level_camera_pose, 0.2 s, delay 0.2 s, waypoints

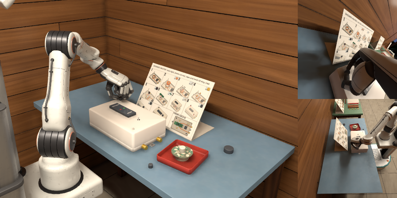R -140 684 1513, 6 100 -1, 99 -6 -10, 5, tips 25 47 154, 26 83 156, 9 64 89, -14 61 79, -31 60 73. Base. Camera 787, 1 41 91, 100 -2 0
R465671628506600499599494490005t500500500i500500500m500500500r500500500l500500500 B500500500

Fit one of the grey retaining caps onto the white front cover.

R465672628507600499599493490000t501511495i502490495l501499501
